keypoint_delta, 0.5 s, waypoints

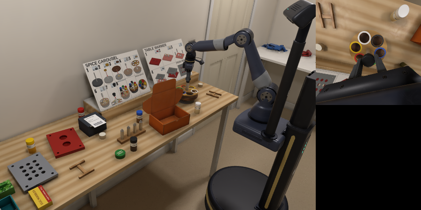R 245 731 1636, 1 100 -1, -25 -1 -97, 36. Base. Camera 902, 2 50 86, 100 -5 0

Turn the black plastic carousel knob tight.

R499500500532499456472501545 B500500500
